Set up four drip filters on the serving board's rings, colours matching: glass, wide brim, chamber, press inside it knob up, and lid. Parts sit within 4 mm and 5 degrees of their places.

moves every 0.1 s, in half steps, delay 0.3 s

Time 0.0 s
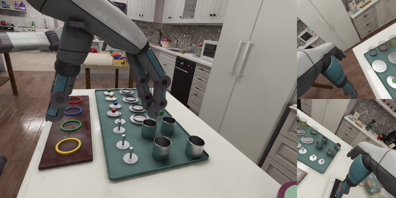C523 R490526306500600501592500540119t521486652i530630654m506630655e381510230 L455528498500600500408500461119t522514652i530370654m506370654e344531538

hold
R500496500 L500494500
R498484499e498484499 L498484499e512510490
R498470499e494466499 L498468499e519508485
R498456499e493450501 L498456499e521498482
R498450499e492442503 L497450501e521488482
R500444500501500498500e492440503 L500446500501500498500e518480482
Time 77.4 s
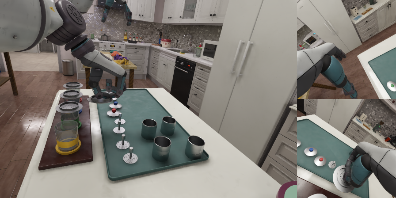C523 R474554372501600501593499536000t524549633i528566635m509556578e411489252 L455490498501600500408500461119t522514652i530370654m506370654e355514524

R461508437
R478516464
R491516486
Rt501505498i501494497
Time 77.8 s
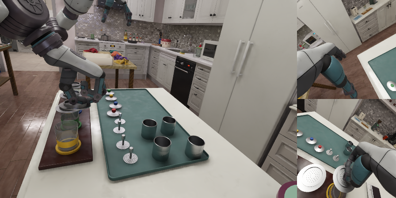C523 R462552353501600501593499536000t524549633i528566635m509556578e393494236 L455490498500600500408500461119t522514652i530370654m506370654e355514524

Rt501503499i501496498
Rm500500501
hold
R499502497507500499500
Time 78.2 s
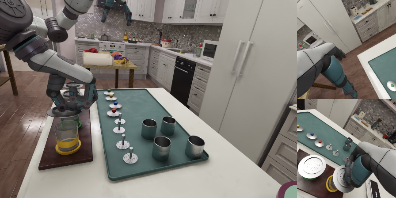C523 R459554348500600500593500536000t524549633i528566635m509556578e388496232 L455490498500600500408500461119t522514652i530370654m506370654e355514524

R501506498514500498500
R500510496519500498500t500504498
R500512496518500500500
R500520496512500499500i501495497
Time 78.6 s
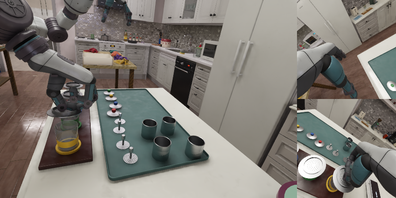C523 R459554348500600502593499536000t524548633i528566636m509556579e387496231 L455490498501600500408500461119t522514652i530370654m506370654e355514524

R500528500m500500499
R499532502
R500526500
R500520500
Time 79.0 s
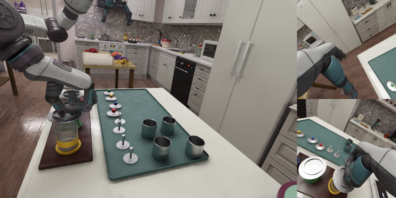C523 R459557348501599513593495535000t524549633i528566636m509556579e381499228 L455490498501600500408500461119t522514652i530370654m506370654e355514524

R500514500
R500508500
R500504500
R500502500
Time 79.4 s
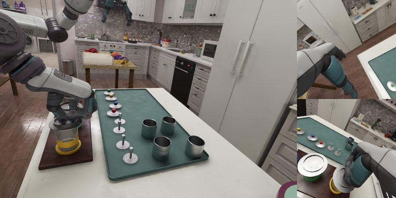C523 R459562348501599513593494535000t524548633i528565636m509556578e381499228 L455490498500600500408500461119t522514652i530370654m506370654e355514524

hold
hold
hold
R500502500t500502499i500498499
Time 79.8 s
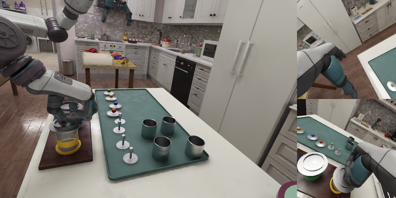C523 R459564348501599513593494535000t524548633i528565636m509556578e382499228 L455490498500600500408500461119t522514652i530370654m506370654e355514524

R499504502t501500500i500499500
Rt500499500i500501500
hold
R500500500t500498500i500502500
R500498500t500498500i500502500
R500492500t500494500i499506500m500500501
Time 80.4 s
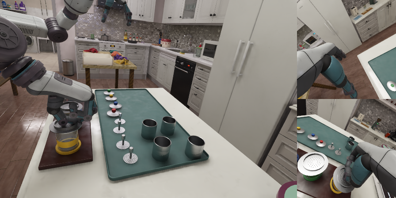C523 R459564348501599513593494535000t524548633i528566636m509556578e382499228 L455490498500600500408500461119t522514652i530370654m506370654e355514524

R500484500t500494500i499508500m500499507
R500468500t500496500i499506500m500498509
R500452500t500499500m500498509
R502448501m500500507
R500456500m500501505
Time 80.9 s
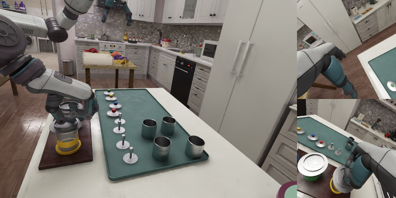C523 R459563348501599513593494535000t524543633i527572636m509555580e382499228 L455490498500600500408500461119t522514652i530370654m506370654e355514524

R500476500m500501504
hold
hold
hold
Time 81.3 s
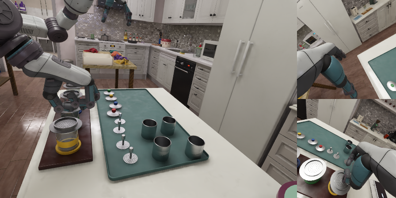C523 R459553348501599513593494535002t524542633i527575636m509554591e381498228 L455490498501600500408500461119t522514652i530370654m506370654e355514524

R500498500t501496505i499506507m500500505
Rt500482516i497523517m499505525
Rt500462520i500542519m497531551
Rt497453513i502543510m497558553
Rt499466505i505527502m498569535
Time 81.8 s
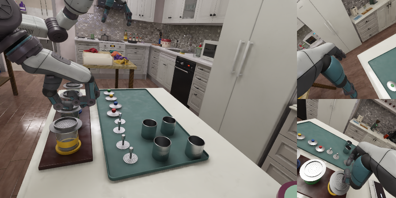C523 R459552348501599513593494535004t524541634i527576637m509554594e381498228 L455490498500600500408500461119t522514652i530370654m506370654e355514524

Rt498481499i504511499
Rt499492498i503507498m501524501
Rt499496499
Rm500503500
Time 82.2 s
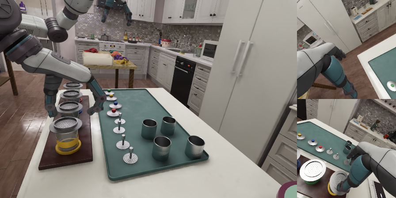C523 R459552348501599513593494535099t522495654i527623655m505606653e381498228 L455490498500600500408500461119t522514652i530370654m506370654e355514524

Ri500504499
R509500500t500508501i500500499m500496500
R522498500t500512501i500496499m500491500
R542498502497500501500t500514501i500492500m500489500
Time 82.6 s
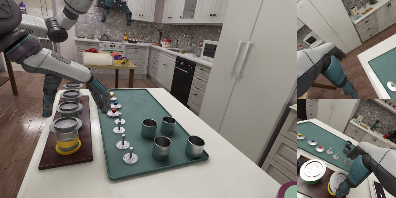C523 R459552348501599513593494535119t521487652i530625655m506630654e381498228 L455490498500600500408500461119t522514652i530370654m506370654e355514524

R563502501t500512500i500493499m500489500
R577506499496502500500t500511500i500493499m500489500e546484528
R583510500496502500500t500511500i500491500m500489500e548484529
R586510499494500499500i500490500m500489500e552482534
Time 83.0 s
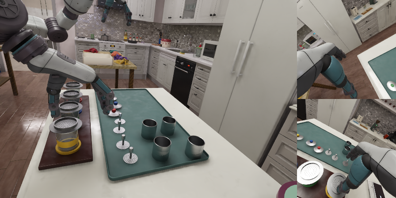C523 R463551348501599513593495535103t522498653i530620655m506622654e384498229 L455490498501600500408501461119t522514652i530370654m506370654e355514524

R586512499494500499500t500506500i500489500m500489500e549486536
R585508501494500499500i500489500m500495500e549486536
R583514500494500499500t500503500i500495500m500495500e548486538
R583516500495500497500t500503500i500496500m500496500
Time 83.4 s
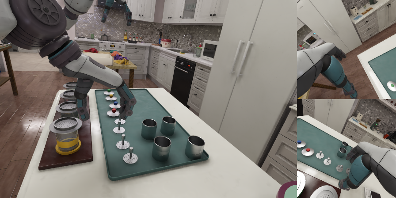C523 R480553348500600509594497535078t522511653i530609655m506608654e393495236 L455490498500600500408500461119t522514652i530370654m506370654e355514524

R586516499495500497500t500499500i500499500m500499500
R583518500494500499500t500503500i500496500m500499500
R583520500495500497500t500501500i500499500m500499500
R577522499495502497500i500499500m500499500
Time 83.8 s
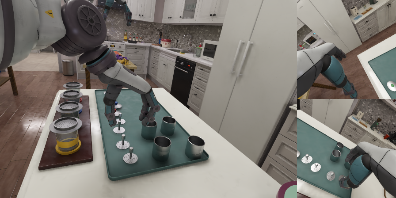C523 R497556348500600505593498536066t522514653i530600655m506601654e403492244 L455490498501600500408501461119t522514652i530370654m506370654e355514524

R566524498496502498500t500501500i500501500m500499500e534496538
R547524500496500498500
R527522500498500499500
R509518500
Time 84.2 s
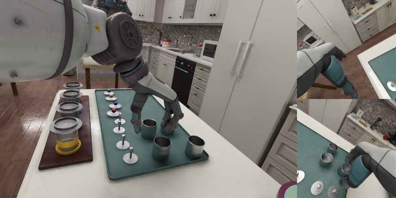C523 R514560348500600502594499535063t522516653i530598655m506600654e412491253 L455490498500600500408500461119t522514652i530370654m506370654e355514524

R503508499500500500500
hold
hold
hold
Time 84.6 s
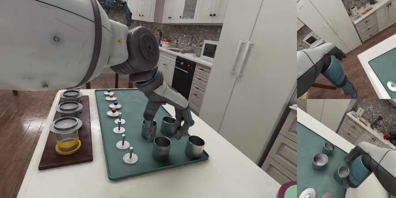C523 R521564348500600500594500535062t522516653i530598655m506599654e416491258 L455490498500600500408500461119t522514652i530370654m506370654e355514524

R497512501
R497524501
R498536499
R500538500
R500536500
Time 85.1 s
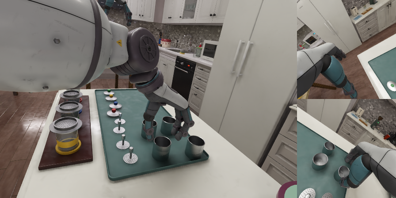C523 R521565348500600500594500535062t522516653i530598655m506599654e416492258 L455490498500600500408500461119t522514652i530370654m506370654e355514524

R500528500t500502500i500498500m500498500
R500518500t500505500i500495500m500495500
R500508500t500508500i500491500m500492500
Rt499511500i500489500m500490500
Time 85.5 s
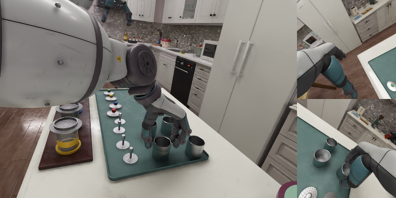C523 R521572348500600500593500535062t522516653i530598655m506599654e417494258 L455490498500600500408500461119t522514652i530370654m506370654e355514524

Rt499511500i500489500m500489500
Rt500499500i500499500m500493500
Rt501502499i500498499m500500499
R500502500t501507499i500497499
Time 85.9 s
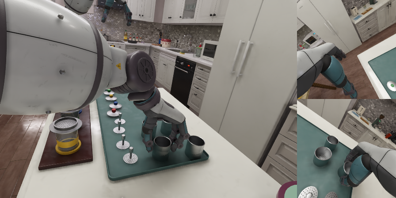C523 R521575348500600500594500535047t522523653i530591655m506592655e417495259 L455490498500600500408500461119t522514652i530370654m506370654e355514524

Rt501511498i500496499m500501499
Rm500499499
Rt500510498i500493499m500496499
R500498500t500509499m500495499
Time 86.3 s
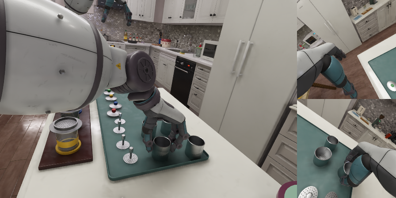C523 R521575348500600500594500535046t522523653i530589655m506590655e417495259 L455490498500600500408500461119t522514652i530370654m506370654e355514524

R500490500
R498476499e496488495
R482452500e489478487
R462432500
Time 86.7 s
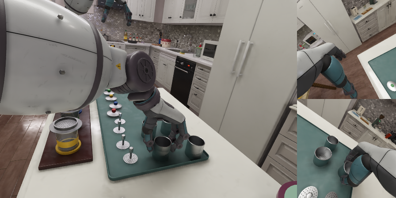C523 R521575348500600500594500535045t522524653i530589655m506590654e417495259 L455490498500600500408500461119t522514652i530370654m506370654e355514524

R436430498
R416438497
R405448496
R402456499
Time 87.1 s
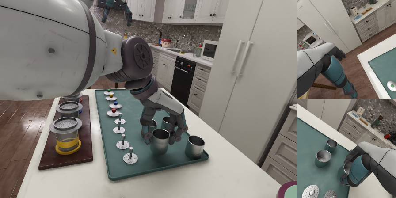C523 R517566348500600500594500535045t522524653i530588655m506590654e415492256 L455490498500600500408500461119t522514652i530370654m506370654e355514524

R399464499e452500453
R396468500e452502457
R395470498e451506459
R394476497e452510462
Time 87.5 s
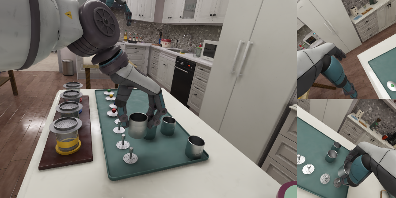C523 R499555347501600500594499535045t522524653i530588655m506590654e405492245 L455490498500600500408500461119t522514652i530370654m506370654e355514524

R393480498e451512464
R393484498e454512467
R397490499
R408496500
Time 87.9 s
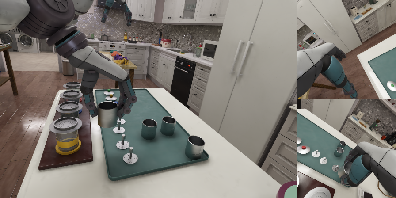C523 R478549347501600500594499535045t522524653i530588655m506590654e395493237 L455490498500600500408500461119t522514652i530370654m506370654e355514524

R435510500
R464518499
R487516500
hold
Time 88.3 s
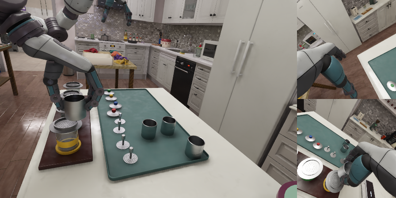C523 R457546346501600500594499535045t522524653i530588655m506590654e385496231 L455490498500600500408500461119t522514652i530370654m506370654e355514524

hold
hold
R499504502
R499510502
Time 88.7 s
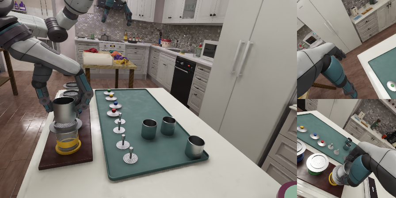C523 R452549346500600500593500536045t522524653i530588655m506590654e383497229 L455490498500600500408500461119t522514652i530370654m506370654e355514524

R499518502
R500520500
R498518499
R498510499
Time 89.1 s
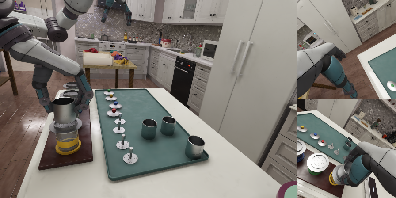C523 R452550347500600500593500536045t522524653i530588655m506590654e384497229 L455490498501600500408500461119t522514652i530370654m506370654e355514524

R500504500
R500502500
hold
hold
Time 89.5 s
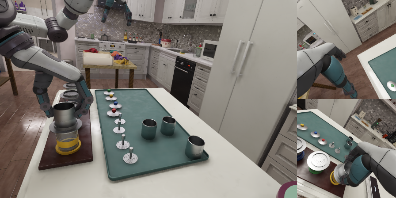C523 R452553347500600500593500536045t522524653i530588655m506590654e384497229 L455490498500600500408500461119t522514652i530370654m506370654e355514524

R500502500t501508499i499495499m500498500
R500504500t500503500i500498500m500499500
Rt500499500i500501500m500501500
hold
R502500501t500499500i500501500m500501500
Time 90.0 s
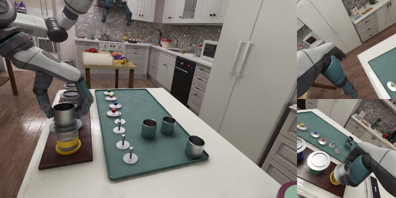C523 R452554347500600500593500536045t522524653i530588655m506590654e384497229 L455490498500600500408500461119t522514652i530370654m506370654e355514524

R502496501t500499500i500501500m500501500
R500492500t500497500i500503500m500503500
R500484500t500494500i500509500m500507500
R500466500t500492500i500511500m500509500
R503450499t500495500
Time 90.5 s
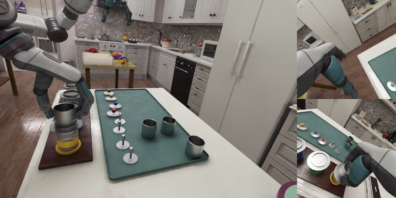C523 R452554347500600500593500536049t521522653i530590655m505591655e384497230 L455490498500600500408500461119t522514652i530370654m506370654e355514524

R513442500
R530444502t500502500i500499500m500499500
R564466506
R596492507e543478529 Le499500502
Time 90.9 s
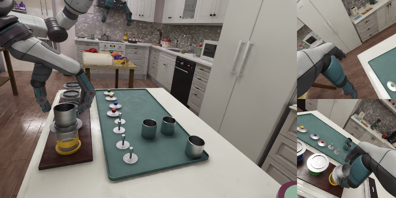C523 R452547347500600500593500536065t521515653i530600655m505600655e384496229 L455490498500600500408500461119t522514652i530370654m506370654e355513524

R612512506e550476535
R616518506e550480537
R614524507e553486541
R611526508e550486542
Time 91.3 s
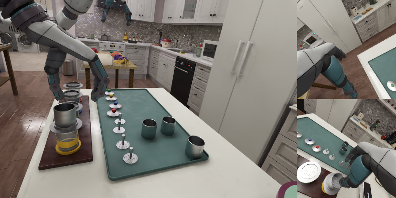C523 R463540347499600500593501536063t521516653i530599655m505599655e390493233 L455490498501600500408501461119t522514652i530370654m506370654e355513524

R611528508
R612530506
R612532506
R612532506e551496554
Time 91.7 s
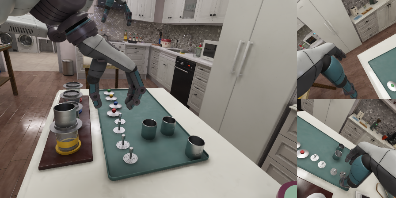C523 R487544349499600500593501536062t521517653i530599655m505599655e401489242 L455490498501600500408501461119t522514652i530370654m506370654e355513524

R611536508e553496559
R609536507e553500563
R609538507e550506564
R610536505e550510569
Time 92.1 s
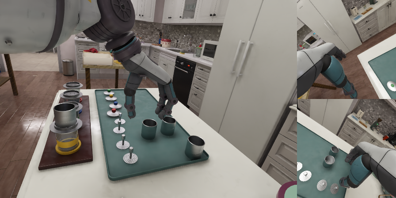C523 R510550350499600500593501536062t521517653i530599655m505599655e412488253 L455490498500600500408500461119t522514652i530370654m506370654e355513524

R605538505e552518574
R597538505e545522570
R570532505e534516556
R540526501
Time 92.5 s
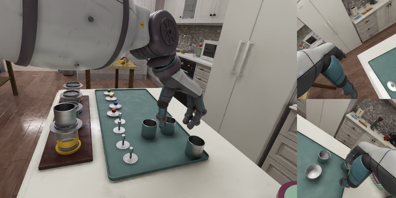C523 R532557352499600500593501536062t521517653i530599655m505599655e423489267 L455490498501600500408501461119t522514652i530370654m506370654e355513524

R516516499
hold
R500500500
hold
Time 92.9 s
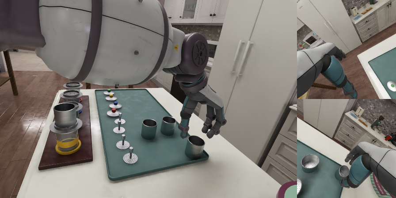C523 R547563353499600500593501536062t521517653i530599655m505599655e430492279 L455490498500600500408500461119t522514652i530370654m506370654e355513524

R502502501
R502512501
R500522500
R500534500
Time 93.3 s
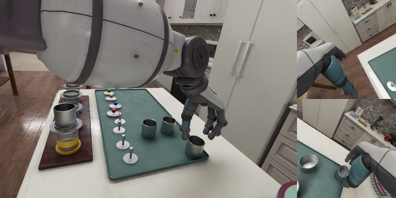C523 R548564353500600500593500535062t521517653i530599655m505599655e430493279 L455490498501600500408500461119t522514652i530370654m506370654e355513524

R500538500
R500536500
R500528500t500502500i500498500m500498500
R500516500t500505500i500495500m500495500
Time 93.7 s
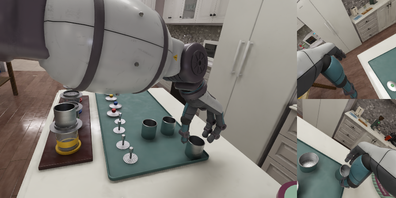C523 R548568353500600500594500535062t521517653i530599655m505599655e430495279 L455490498500600500408500461119t522514652i530370654m506370654e355513524

R500510500t500508500i500491500m500491500
Rt500511500i500489500m500489500
Rt500511500i500489500m500489500
Rt500499500i500499500m500499500
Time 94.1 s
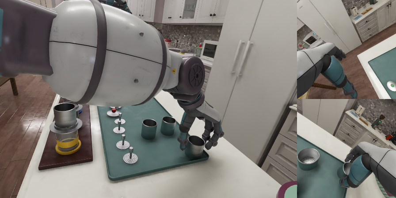C523 R548574353500600500594500535059t522518653i530597655m505597655e431497280 L455490498500600500408500461119t522514652i530370654m506370654e355513524

Rt500503499i500498499
Rt500507498i500497498m501499498
Rt500510498i500495498
hold
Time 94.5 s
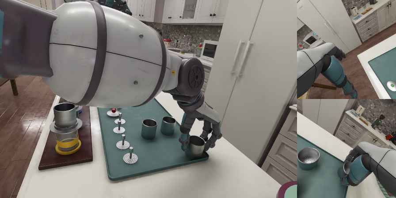C523 R548574353500600500594500535047t522522654i530590655m505590655e431497280 L455490498501600500408500461119t522514652i530370654m506370654e355513524

Rt501510498i499493499m500496499
R500498500t501509499
R499486502m500495499
R495472502
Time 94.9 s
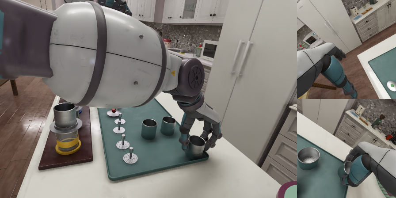C523 R548575353500600500594500535045t521524653i530589654m506590654e431498280 L455490498500600500408500461119t522514652i530370654m506370654e355513524

R472452506e489470478
R446440508
R421438513
R406452517
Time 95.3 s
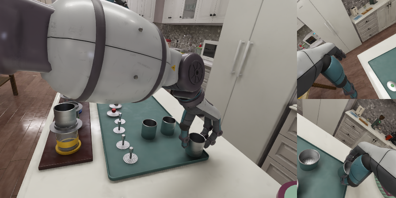C523 R547571353500600500594500535045t522524653i530589654m506589654e431497279 L455490498500600500408500461119t522514652i530370654m506370654e355513524

R400462518e463482445
R398470519e465484450
R395474520e464488452
R395478520e467492456
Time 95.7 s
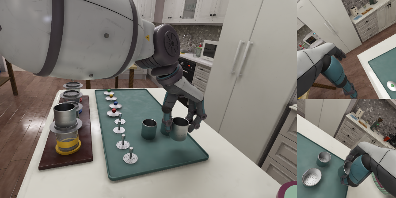C523 R530560356501600500594499535045t522524653i530589654m506589654e424491269 L455490498501600500408500461119t522514652i530370654m506370654e355513524

R395478520e468494461
R393482519e469498464
R393482519e471496469
R393484519
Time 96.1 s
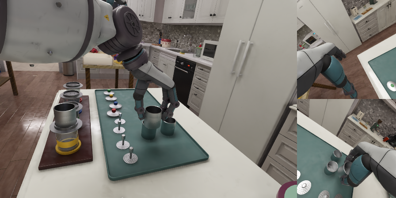C523 R509555360501600500594499535045t522524653i530589654m506589654e417488259 L455490498500600500408500461119t522514652i530370654m506370654e355513524

R392486521
R392486521
R392488521
R393488519e483496485
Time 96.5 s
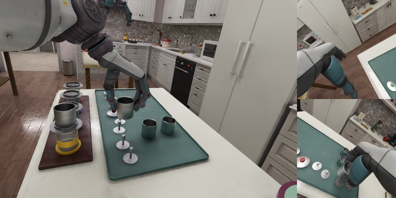C523 R487551364501600500594499535045t522524653i530589654m506589654e411488252 L455490498500600500408500461119t522514652i530370654m506370654e355513524

R392490521e489496490
R394490522e494496495
R400494520e496492495
R408498517
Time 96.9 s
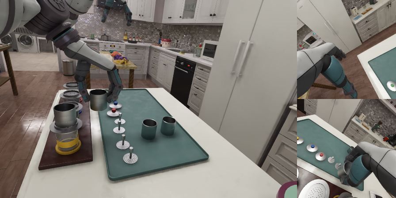C523 R465549368501600500594499535045t522524653i530589654m506589654e407488247 L455490498500600500408500461119t522514652i530370654m506370654e355513524

R433504512
R460508508
R483510502
hold
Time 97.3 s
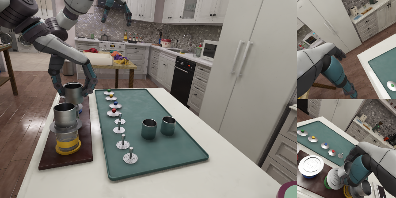C523 R446548371501600500594499535045t522524653i530589654m506589654e405487246 L455490498500600500408500461119t522514652i530370654m506370654e355514524

R500500500502500501500
hold
R500500500
hold
